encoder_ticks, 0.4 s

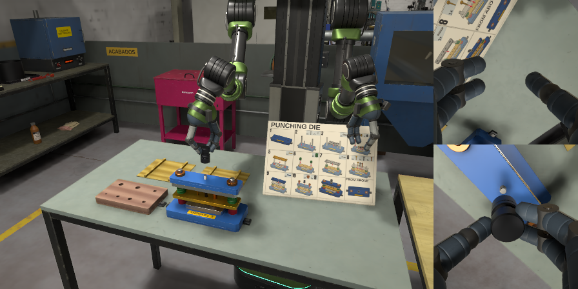R joints -15 41 76 -26 -89 -140, 712 -93 1132, -4 2 -100, -86 51 4, 20, tips 0 -19 144, 12 17 146, -12 18 146. L joints 13 5 131 -17 -99 -161, 463 341 1122, 0 0 -100, 77 64 0, 37, tips 0 27 146, 12 -27 147, -12 -27 147. Torso joints 755. Base. Camera 1512 340 1540, -82 -40 -40, -43 90 -2
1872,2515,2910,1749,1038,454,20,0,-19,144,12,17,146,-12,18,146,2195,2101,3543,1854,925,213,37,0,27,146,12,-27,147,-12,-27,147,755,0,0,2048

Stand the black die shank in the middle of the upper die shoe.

1877,2506,2881,1761,1062,465,5,0,9,130,12,-6,136,-12,-6,136,2195,2101,3543,1854,925,213,37,0,28,146,12,-27,147,-12,-27,147,755,0,0,2048
